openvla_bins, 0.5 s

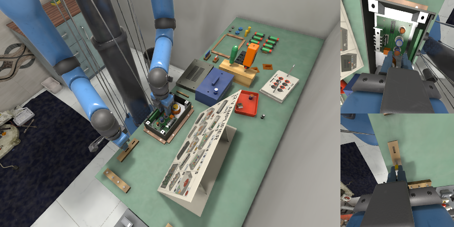R -207 144 788, 9 55 83, 80 46 -39, 8. L -26 -14 862, 10 54 83, -80 -45 39, 27. Base. Camera 780, -9 -54 -83

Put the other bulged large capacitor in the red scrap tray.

127 121 118 128 128 128 1 130 137 141 128 128 128 75 128 128 128
